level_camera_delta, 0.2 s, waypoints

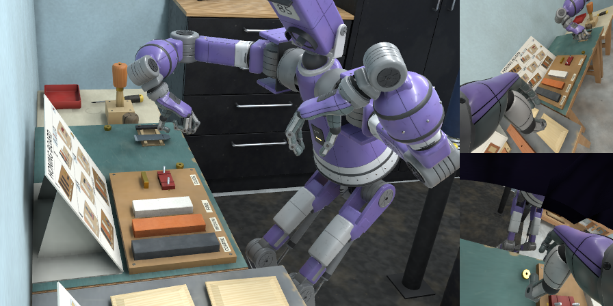R -89 733 1530, 0 100 0, 100 0 -4, 29, tips 16 16 107, 16 78 108, 6 43 74, -10 40 66. L 211 494 1023, 0 100 0, 95 0 -30, 30, tips 15 -24 124, 21 -69 126, 4 -69 125, -12 -70 122. Base. Camera 834, 4 45 89, 100 -9 0

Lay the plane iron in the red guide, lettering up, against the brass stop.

R487500524500519500501t500500500i500500500m500500500r500500500 L500500501500500500499t500500500i500500500m500501499 B500500500
